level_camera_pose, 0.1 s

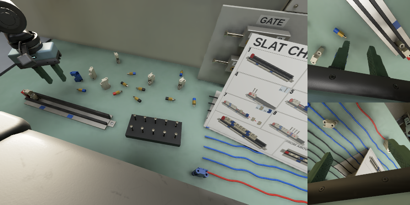R 613 280 -35, 0 100 1, -74 0 -67, 110. L -353 343 351, 0 100 0, -97 0 -25, 36. Base. Head 17 54. Camera 436, 0 81 58, 100 0 0
R653570241500600501426500433110 L412586338500600500403500475036 B500500500 E500500

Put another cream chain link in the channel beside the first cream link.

L422586341500600500401500512036 E500499
